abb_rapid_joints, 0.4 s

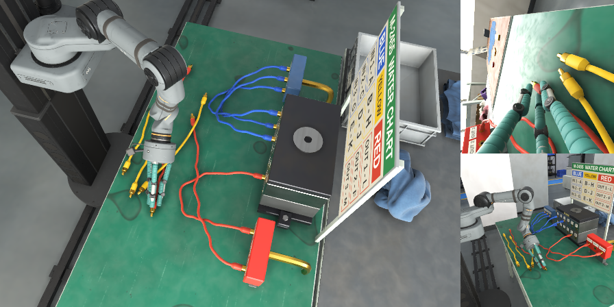R joints -20 51 77 123 68 -81 -110, 442 -313 22, 9 -82 -57, -89 19 -41, 21. Torso joints 832. Base. Camera 717 -647 1081, -6 48 -88, 97 23 6
MoveAbsJ [-19.7,50.6,76.7,122.8,67.8,-80.5,-110.4], vmax, fine, tool0;
g_MoveTo 20.9;
Set_torso [831.5];
Set_base [0.0,0.0,0.0];

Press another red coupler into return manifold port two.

MoveAbsJ [-19.4,51.1,72.9,126.6,65.7,-81.2,-110.6], vmax, fine, tool0;
g_MoveTo 9.9;
